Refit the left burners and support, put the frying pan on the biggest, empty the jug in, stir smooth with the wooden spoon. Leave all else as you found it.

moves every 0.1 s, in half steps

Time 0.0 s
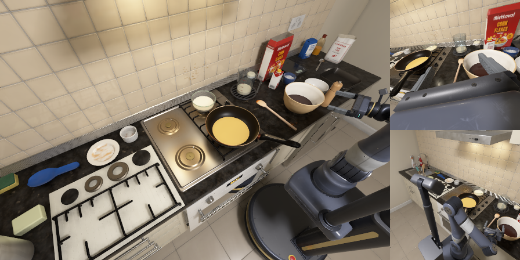C551 R664637412426517565565490576110e656576331

hold
B500502500
B499507500
B498513500
B497520500
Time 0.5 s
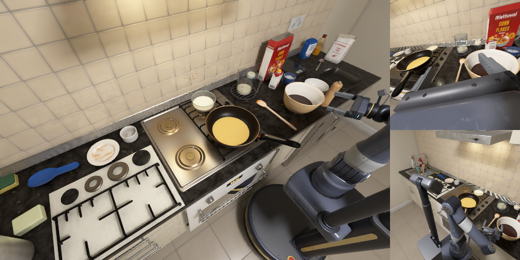C551 R661638410426517565565490576110e654576330

B497527500
B496533500
B495539500
B495544500
B494550500
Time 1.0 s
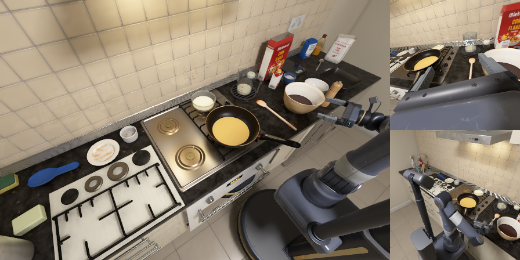C551 R643637398426517565565490576110e638576319

B493555500
B493558500
B493561500
B492566500
B491569500
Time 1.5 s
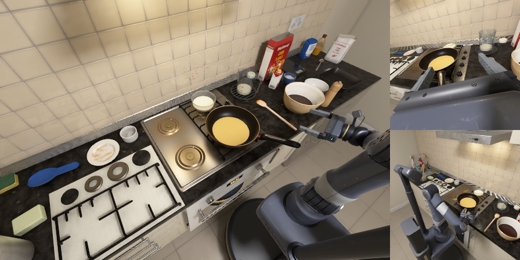C551 R615638379426517565565490576110e611576300

B491570500
B491570500
B491572499
B491571499
B492570500
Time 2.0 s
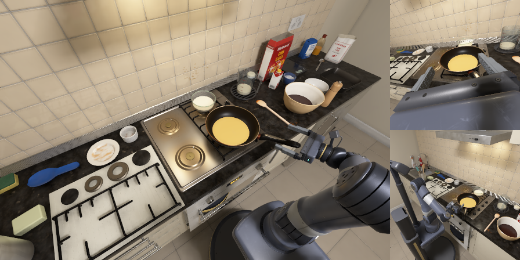C551 R583637356426517566565490575110e579576277

B492569500
B492567500
B491565500
B492562500
B493557500
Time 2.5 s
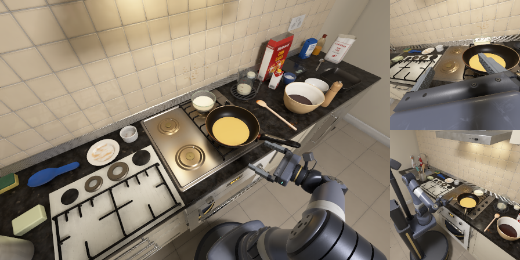C551 R553637336426517566565490575110e549576257

B494554500
B494549500
B494544500
B495538500
B496532500
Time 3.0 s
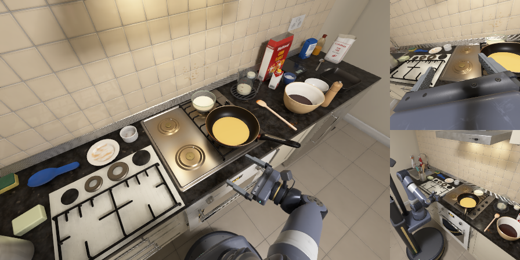C551 R533637322426517566565490575110e527576242

B497526500
R501500501 B498519500
B498513500
B499506500
hold
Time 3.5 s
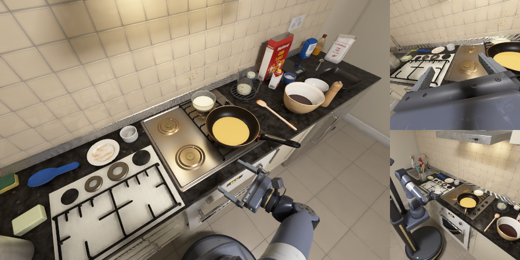C551 R526637317426517566565490575110e519576236

hold
R483506506499496499460
R459512510497492494460
R434518516496488493460
R415524521496486490460
